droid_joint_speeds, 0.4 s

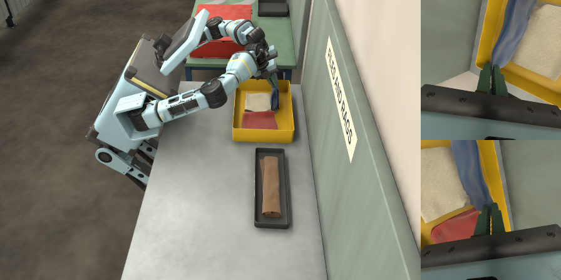R joints 142 -2 -88 59 81 -83 -27, 662 53 166, 50 5 -87, 87 -3 50, 5. L joints 144 34 -92 85 86 -80 -37, 664 179 163, 48 -7 -87, -88 -4 -48, 5. Torso joints 303. Base. Camera 534 -1649 1276, -8 75 -65, 100 9 -3

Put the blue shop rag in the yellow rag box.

[-0.07, 0.08, 0.02, 0.23, 0.07, -0.09, 0.15, 1.00, -0.01, 0.08, -0.05, 0.19, 0.11, -0.05, 0.09, 0.94, 0.002, 0.000, 0.000, 0.000]
